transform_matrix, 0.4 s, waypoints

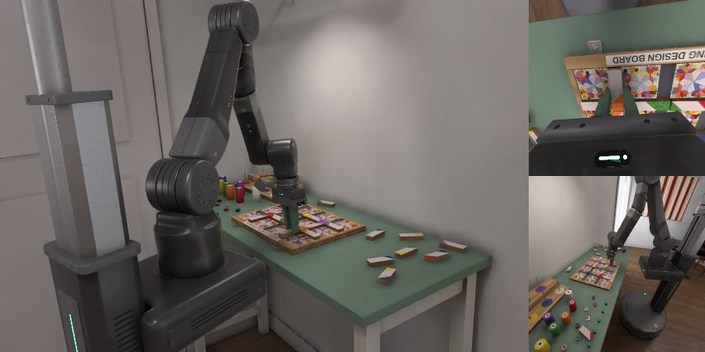R 434 9 35, -2 -10 -99, 28 96 -10, 21. Base. Camera -456 -707 478, 72 66 -24, 66 -75 -6
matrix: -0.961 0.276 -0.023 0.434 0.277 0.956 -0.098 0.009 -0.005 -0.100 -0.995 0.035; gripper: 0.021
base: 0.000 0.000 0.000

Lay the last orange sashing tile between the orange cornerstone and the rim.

matrix: -0.961 0.277 0.005 0.432 0.277 0.961 -0.005 0.008 -0.006 -0.003 -1.000 0.030; gripper: 0.000
